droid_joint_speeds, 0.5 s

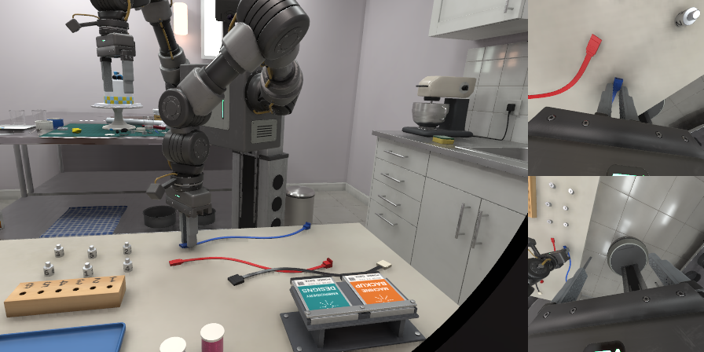R joints 153 -14 -132 87 -25 63 -154, 454 56 1136, 0 0 -100, 0 -100 0, 110. L joints -61 142 32 122 -47 2 161, 436 332 819, 0 0 -100, -3 -100 0, 13. Torso joints 650. Camera 804 904 1148, -70 -66 -26, -70 72 4

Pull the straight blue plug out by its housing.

[0.00, 0.00, -0.01, -0.01, 0.00, 0.00, 0.00, 0.00, -0.04, 0.01, 0.01, -0.02, 0.01, -0.02, -0.01, 1.00, -0.001]
